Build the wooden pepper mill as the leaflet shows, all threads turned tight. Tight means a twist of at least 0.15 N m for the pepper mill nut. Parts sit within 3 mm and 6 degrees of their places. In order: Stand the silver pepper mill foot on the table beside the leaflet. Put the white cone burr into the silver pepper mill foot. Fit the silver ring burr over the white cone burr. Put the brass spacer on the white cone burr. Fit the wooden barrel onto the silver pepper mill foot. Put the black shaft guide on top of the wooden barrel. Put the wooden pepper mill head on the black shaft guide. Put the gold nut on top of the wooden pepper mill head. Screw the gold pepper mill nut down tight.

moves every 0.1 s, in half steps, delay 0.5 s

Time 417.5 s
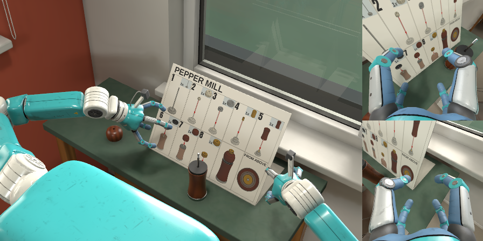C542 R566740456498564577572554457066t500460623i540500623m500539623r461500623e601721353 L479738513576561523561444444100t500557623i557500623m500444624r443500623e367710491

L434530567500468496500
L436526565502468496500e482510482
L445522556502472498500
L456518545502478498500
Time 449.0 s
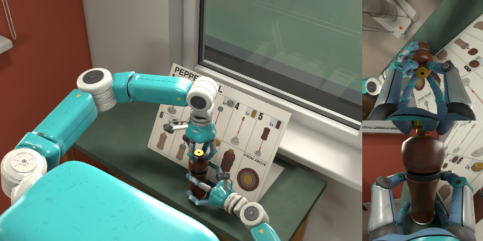C542 R512762479432507573555571544079t500453623i548500623m500546623r454500623e571760372 L513735480500600500420500560027t500520623i520500623m500480623r480500623e444691497

Rr518500497 L500496498500508500500t500493497
R498498498502500500500 L500496498500548500500i489500495r509500496
L498496500500592500500
L498498500500612500500
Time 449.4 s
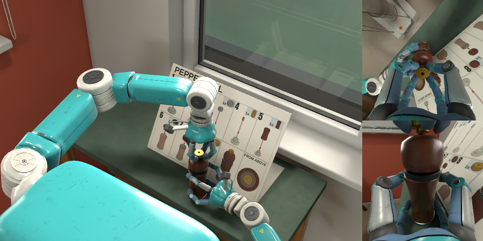C542 R512762479432507573555571544076t500452624i543500623m500542623r457500623e571760372 L513735480500600500420500560022t500519622i518500622m500484621r484500621e444691497

L500498500500616500500
L500498498500616500500t500492496i487500494m500510495r511500495
L500498500500616500500t500491495i485500492m500512494r513500493
L500498500500618500500t500489495i483501491m500514493r515500492
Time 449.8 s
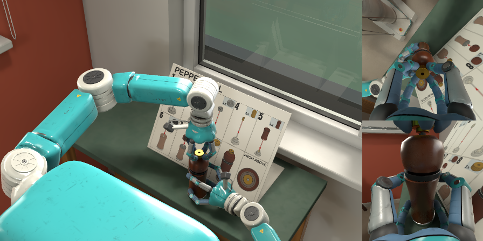C542 R512762480432507573555571545075t500453623i543500623m500541623r457500623e571760372 L513735480499600500437500578021t500519622i518500622m500484621r484500621e444692497

L500498500500618500500t500490495
L500498500500618500500
L500498500500618500500
L500498500500618500500
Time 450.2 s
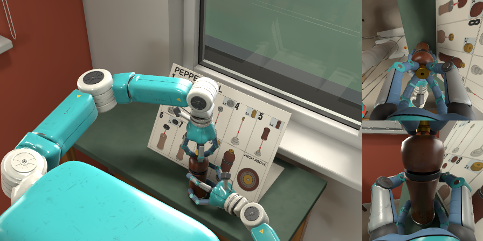C542 R513762480432507573555571544075t500453623i544500623m500541623r457500623e571760372 L513735480500600500519500598021t500518622i518500622m500484621r484500621e444692497

L500498500500616500500
L500498500500616500500
L500498498500616500500
L500498498500618500500
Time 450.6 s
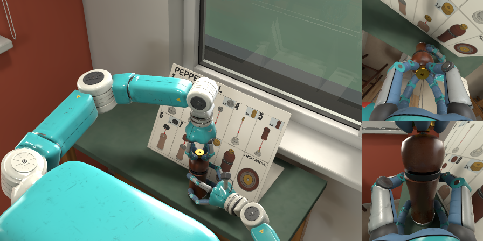C542 R513762480432507573555571544075t500453623i544500623m500541623r457500623e571760372 L513735480500600500588500548020t500518621i518500621m500484620r484500621e444692497

L500498500500618500500
L500498500500616500500
L500498498500618502500
Ri481501497r518501497 L500498498500618502500
